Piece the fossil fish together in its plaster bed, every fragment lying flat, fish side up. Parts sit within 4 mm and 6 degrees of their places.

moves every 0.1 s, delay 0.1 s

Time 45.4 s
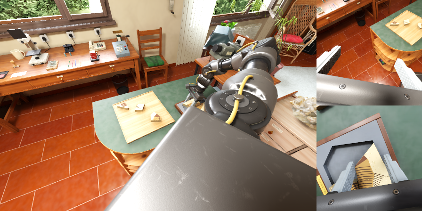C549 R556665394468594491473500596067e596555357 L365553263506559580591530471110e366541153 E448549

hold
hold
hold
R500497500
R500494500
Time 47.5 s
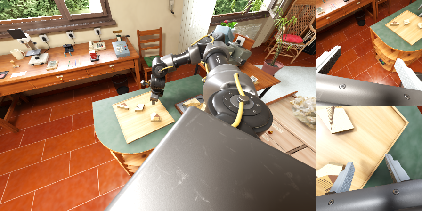C549 R491650394489594532524471593063e553557376 L365553263506560580591530471110e366541153 E448549

R433505495494512510500e447505501
R431508494491512513500
R434509494490511514500
R442509494490510513500
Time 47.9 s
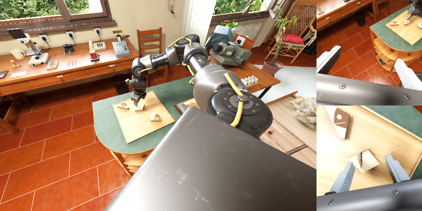C549 R460653391481595525546486588063e527561377 L365553263506560580591530471110e366541153 E448549

R457506496493507510500
R475503498496504506500
R489501499
hold
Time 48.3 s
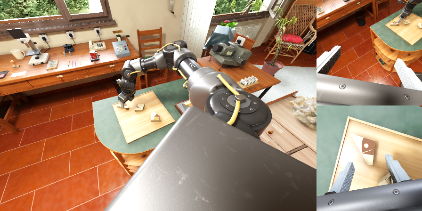C549 R446655390472594519554499584063e521564375 L365553263506560580591530471110e366541153 E448549

R500500500500500501500
hold
hold
R499504502500500500494
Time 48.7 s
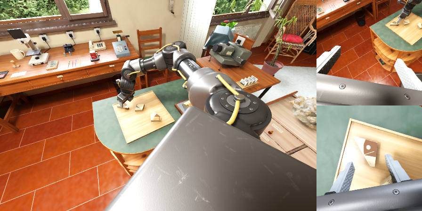C549 R444656390471594519554500584063e521565376 L365553263506560580591530471110e366541153 E448549

R498509503
R496515503
R495518503
R495519504
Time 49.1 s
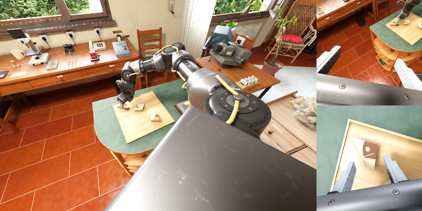C549 R443660391471594518554500584057e518568375 L365553263506560580591530471110e366541153 E448549

R496516504
R497512502
R497507501
R499504501
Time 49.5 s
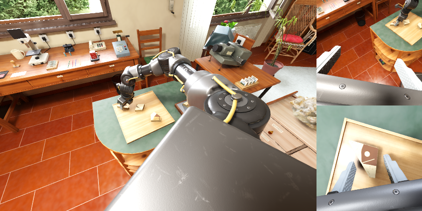C549 R442666392471594518554500584057e516571373 L365553263506560580591530471110e366541153 E448549

hold
hold
R500499500
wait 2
R500500500500500500460
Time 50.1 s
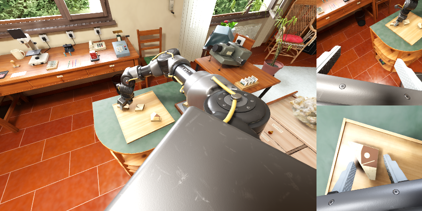C549 R441667392471594519554500584057e516571373 L365553263506560580591530471110e366541153 E448549

R500500500500500500460
R500500500500500500460
R500500500500500500460
R500499500
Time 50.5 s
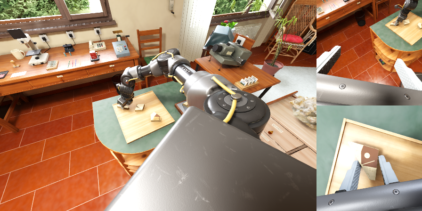C549 R441667392471594519554500584038e516571373 L365553263506560580591530471110e366541153 E448549

R500496500
R500492500
R501484500
R502478499
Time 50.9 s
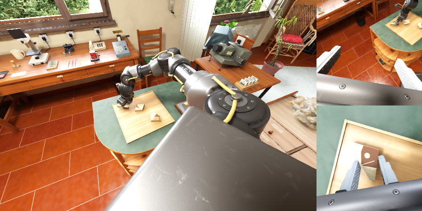C549 R441665392471594518554500584038e516571373 L365553263506560580591530471110e366541153 E448549

R507473499500502500500
R516475498499504499500
R533480498499509499500
R550488496498514499500
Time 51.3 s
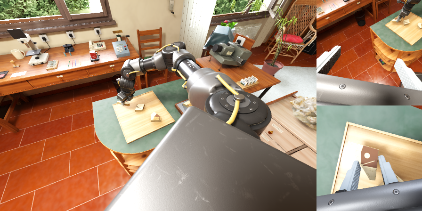C549 R448654392473594520560500580038e524564376 L365553263506559580591530471110e366541153 E448549

R562494495498518499500e548492505
R566498494498519498500e548494502
R568500494498520498500e549495499
R568501493498520498500e551495497
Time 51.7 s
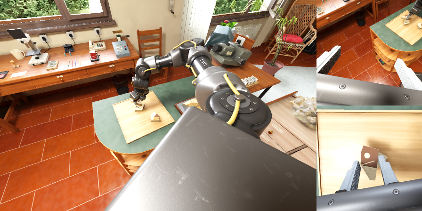C549 R474653389480595524578501562038e543562377 L365554263506560580591530471110e366541153 E448549

R568501493499520499500e551494494
R568500494500519499500
R568500494500520499500
R568501494500520499500
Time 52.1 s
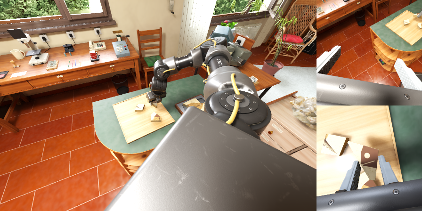C549 R501653387488595527592500538038e565560373 L365553263506560580591530471110e366541153 E448549

R568502494501520499500
R567503494501519500500
R568505493502520500500
R568506493502520500500
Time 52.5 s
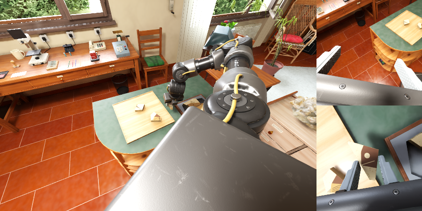C549 R529654384497595531599500511038e585557365 L365553263506559580591530471110e366541153 E448549

R561507494502518500500
R550506496502514501500
R533504497502509500500
R518501498501505500500
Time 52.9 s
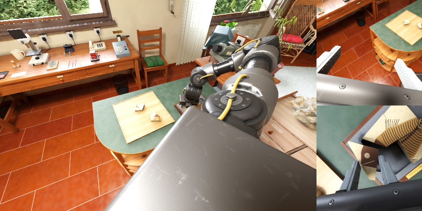C549 R550657382503594534600500490038e598553356 L365553263506559580591530471110e366541153 E448549

R506500499
hold
hold
hold
R500501500
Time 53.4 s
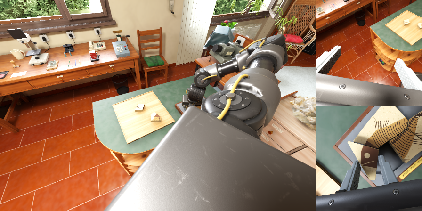C549 R552657382504594534599500488038e599552355 L365554263506560580591530471110e366541153 E448549

R500502501
R500505501
R499507501
R500509500
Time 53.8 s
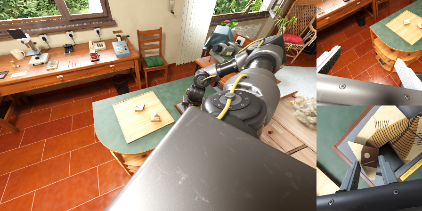C549 R552658382504594534599500488038e598552355 L365553263506560580591530471110e366541153 E448549

R500510500
R500511499
R499509500
R499506500
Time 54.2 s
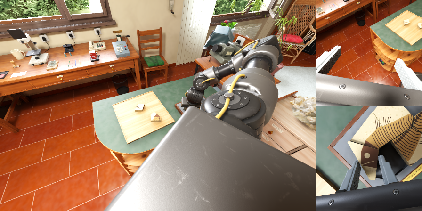C549 R552663382504594534599500489038e596554357 L365553263506560580591530471110e366541153 E448549

R499505500
hold
R500502500
hold
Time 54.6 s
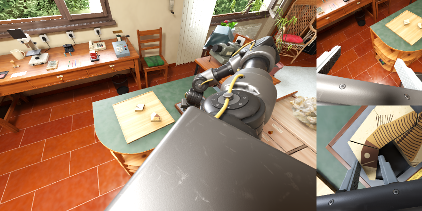C549 R551665383504594534599500489038e595555358 L365553263506560580591530471110e366541153 E448549

R500500500
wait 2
R500501500500500500510
R500501500500500500506
hold
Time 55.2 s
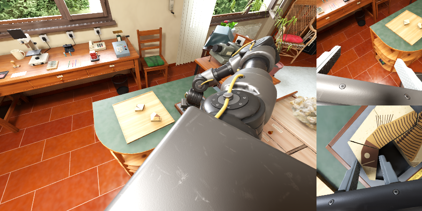C549 R551665383504594534599500488047e595555358 L365553263506560580591530471110e366541153 E448549

hold
hold
hold
R500497500
R500494500
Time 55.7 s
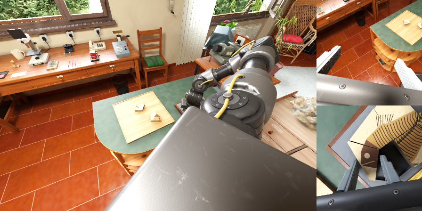C549 R551665382504594534599500489044e595555358 L365553263506560580591530471110e366541153 E448549

R499488500
R499481500500501501500
R494476501500503502500
R485474501500507504500
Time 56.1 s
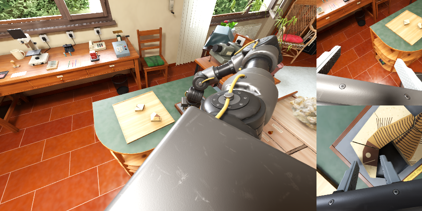C549 R551659382503594534599501488044e598553356 L365553263506560580591530471110e366541153 E448549

R469478503499513508500
R451484505499520514500
R438491507498525516500
R434497507497528516500
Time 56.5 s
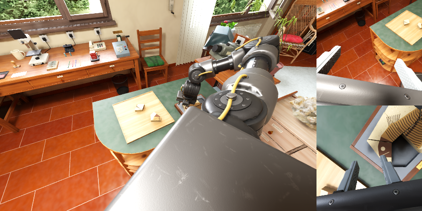C549 R536651384496594533593515467044e590555362 L365553263506559580591530471110e366541154 E448549

R434500507497529514500e448511530
R436500507497529512500
R436499508497529510500
R437502505494530508500
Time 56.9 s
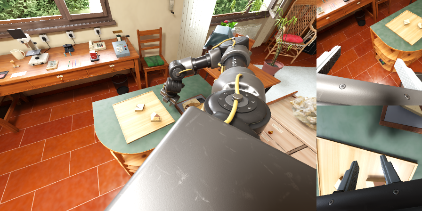C549 R510650387491594532569529433044e568559372 L365553263506560580591530471110e366541153 E448549

R435504504490531506500
R436506504484531503500
R439507502481529501500
R447506501481526499500
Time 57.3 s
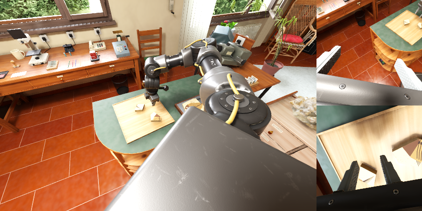C549 R484653389496598518532518407044e539563377 L365553263506560580591530471110e366541153 E448549

R462504500486519498500e449502497
R478502500492511499500e467497498
R491500500496505500500
hold
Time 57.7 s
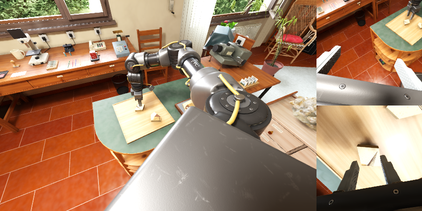C549 R470654389500600501509501400044e524563376 L365553263506560580591530471110e366541153 E448549

hold
hold
hold
R500504500501500500528
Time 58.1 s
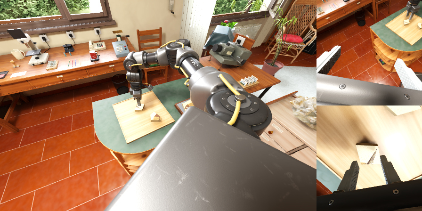C549 R469654389500600500508500400044e524563376 L365553263506560580591530471110e366540153 E448549

R500508500
R500512500
R500514501
R500515501
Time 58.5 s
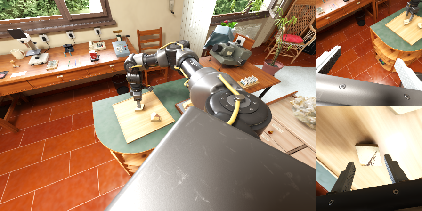C549 R469657389500600501508501400066e524564376 L365553263506559580591530471110e366540154 E448549

R500515500
R500513500
R499511500500500500500
R500509500
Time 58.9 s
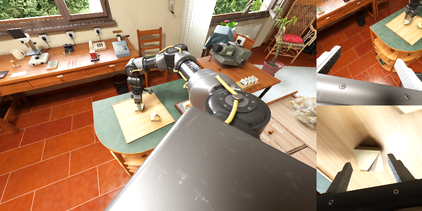C549 R469663390500600501508501400072e522568375 L365553263506560580591530471110e366540153 E448549

R500507500
hold
hold
hold
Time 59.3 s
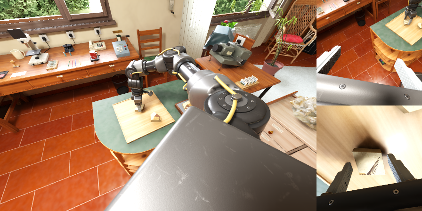C549 R469666390500600501508501400072e521569375 L365553263506560580591530471110e366540153 E448549

R500500500500500500460
R500500500500500500460
R500500500500500500460
R500500500500500500460
R501500500500500500490
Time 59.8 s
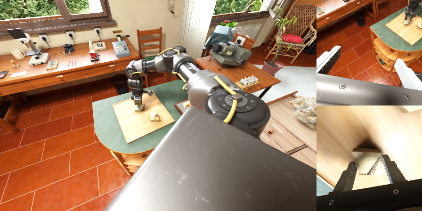C549 R469666390500600501508501400053e521569375 L365553263506560580591530471110e366540153 E448549

R501500500500500500490
R500498500500500500490
R500494500
R500488500
R501480500
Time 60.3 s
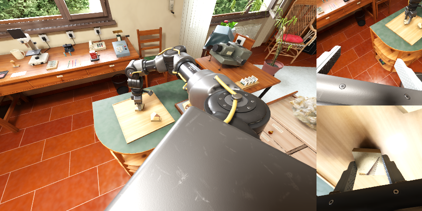C549 R469663390500600501508501400052e522568375 L365553263506560580591530471110e366540153 E448549

R504475500500498500500
R510473501500495500500
R524477503500488500500
R543484506499479500500e541484505
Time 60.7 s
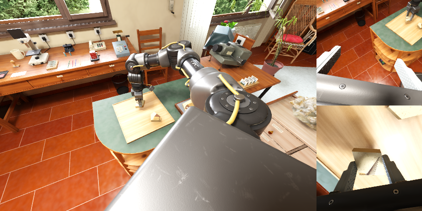C549 R474654390500600501516501401052e529563377 L365553263506559580591530471110e366540154 E448549

R558491508499471500500e553485503
R566497509500468500500
R569499509500466500500
R568499509500465500500
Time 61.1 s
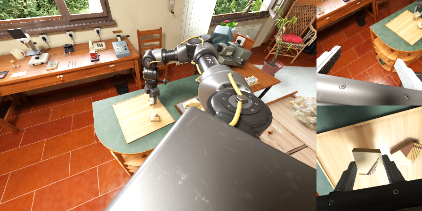C549 R495652393500600501551501414052e545559377 L365553263506560580591530471110e366541153 E448549

R568499509500465500500
R568500509500465500500
R568500509500466500500
R569500509500465500500
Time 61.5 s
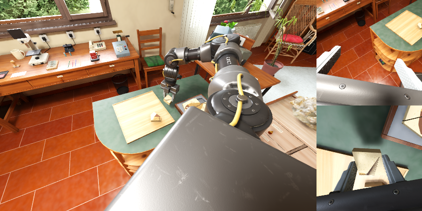C549 R523652397500600500586500449052e569556372 L365553263506559580591530471110e366541153 E448549

R568500510500465500500
R567501509501465500500
R569503509501465500500
R569506509501464501500
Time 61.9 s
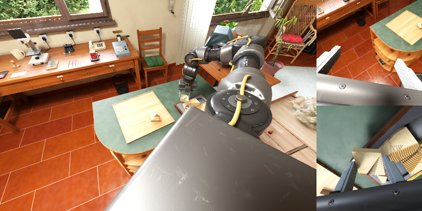C549 R551653401499600500600501495052e587555363 L365553263506560580591530471110e366541153 E448549

R566507509500466500500
R558507508500471500500
R542505506500478500500
R525502504501487500500
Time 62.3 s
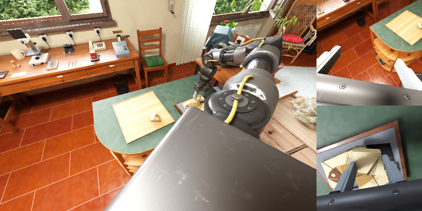C549 R578656404499600499591502541052e597553356 L365553263506560580591530471110e366541153 E448549

R510500502501493499500
hold
hold
hold
